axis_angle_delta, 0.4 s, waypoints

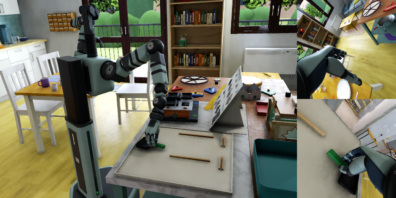R -30 -619 881, 0 0 -100, -96 -28 0, 13, tips 13 24 104, 20 49 106, 5 50 105, -9 34 53. L 346 422 1201, 0 0 -100, -100 0 0, 81, tips 13 10 103, 18 -89 104, 3 -89 105, -11 -90 102. Base. Camera -741 -1392 1518, 62 70 -36, 73 -68 -5

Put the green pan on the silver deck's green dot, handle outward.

right position: 2.5 0.4 4.3; rotation: 0.03 0.04 1.00 1.1; gripper: 0.0; thumb: 0.2 2.0 -0.7; index: -0.2 -1.1 -0.4; middle: 0.0 -1.0 -0.4; ring: 0.0 0.0 -0.3
left position: 0.0 0.0 0.0; rotation: -0.81 -0.58 -0.04 0.1
base: 0.0 0.0 0.0
